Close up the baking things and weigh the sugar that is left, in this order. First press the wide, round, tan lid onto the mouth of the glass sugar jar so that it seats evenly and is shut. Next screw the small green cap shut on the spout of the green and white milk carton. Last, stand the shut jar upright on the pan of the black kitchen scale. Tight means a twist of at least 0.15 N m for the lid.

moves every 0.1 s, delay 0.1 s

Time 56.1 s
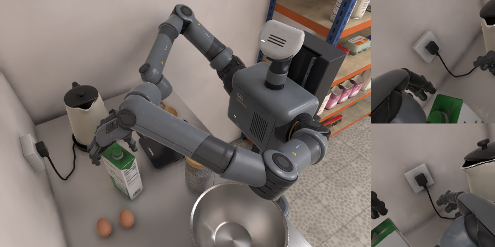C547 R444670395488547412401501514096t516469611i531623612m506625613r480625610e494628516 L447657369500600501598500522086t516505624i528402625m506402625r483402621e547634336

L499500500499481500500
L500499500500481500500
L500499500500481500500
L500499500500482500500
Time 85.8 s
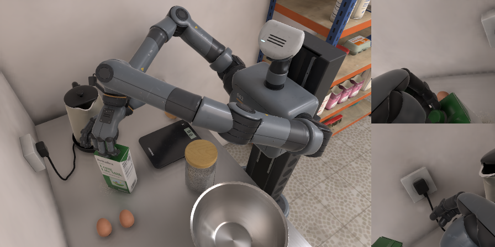C547 R426670389487546412401500514074t516501623i528592625m506592624r483592621e490625504 L441657373500600500530500595018t517471623i525436625m506436625r487444621e532627368

L501499501500509500500i499518494
L501499501500519500500t503472490
R501500499 L501499500501527500500
L501499500501530500500t503469487i498520492m500514494
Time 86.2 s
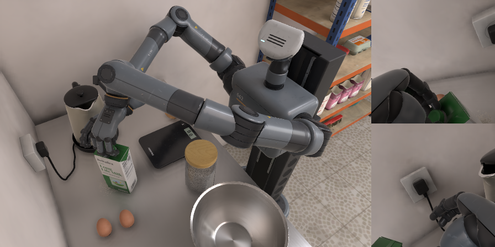C547 R426670389487546412401500514074t516501624i528592625m506592624r483592621e490625504 L441657373500600499543501590017t517470623i525436625m506436625r487444621e534626363

L501499501501525500500t503465485i498523491m500515494
L501499501500518500500t503462482i498525489m500516493
Rt502503500 L501499501500515500500t502463482
L501499501501514500500
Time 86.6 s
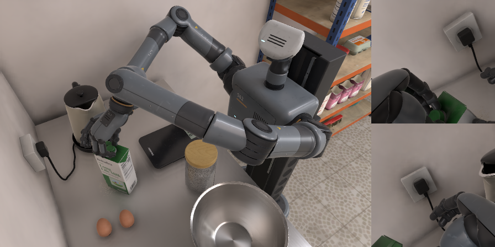C547 R426671389487546412401500514074t516501624i528592625m506592624r483592621e490625504 L442657373500600499572500570017t519469623i525437625m506435625r487444621e539626353

R500500500500500500500 L500500500500499500500
hold
hold
Rt501504500
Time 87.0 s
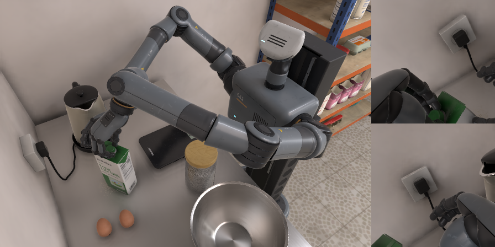C547 R426671389488546412401500513074t517501624i528592625m506592624r483592621e490625504 L442657373500600499575501566016t518469623i525437625m506435625r487444621e539626352

hold
R501499499
Rt501503500 L501499501500503500500
L501499501500507500500
